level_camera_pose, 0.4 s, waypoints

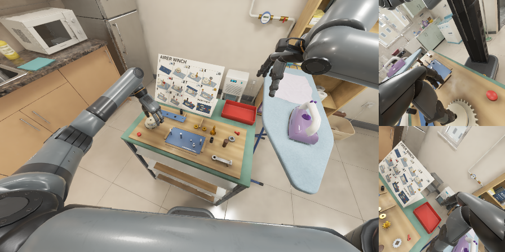R 276 261 397, 0 100 0, 8 0 100, 96, tips 17 -13 122, 29 106 123, 6 107 125, -18 107 121. L -197 528 457, -1 100 -1, -82 0 57, 70, tips 17 -3 123, 27 -90 125, 6 -90 124, -13 -40 67. Camera 613, 0 79 61, 100 0 0
R569565349500600500508500600096t500500500i500500500m500500500r500500500 L451632364499600499418500557070t500500500i500500500m500500500r500500500

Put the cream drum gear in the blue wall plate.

L443634370499600500418499557070
